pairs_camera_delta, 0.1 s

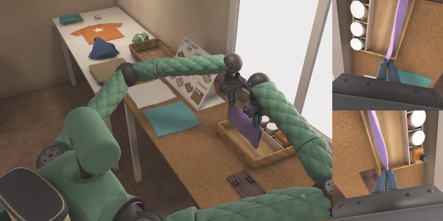R 389 58 1349, 14 78 61, 90 -35 25, 6. L 313 -41 1488, 13 78 61, -90 35 -25, 6. Base. Camera 1057, -4 -81 -59

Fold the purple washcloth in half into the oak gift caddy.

R: position x=+28 y=-5 z=+5 rotation rx=+1.0 ry=+1.4 rz=-1.1 grip=+2 | L: position x=+28 y=-4 z=+4 rotation rx=+1.0 ry=+0.9 rz=-1.4 grip=+1 | base forward=+0 left=+0 turn_left=+0.0
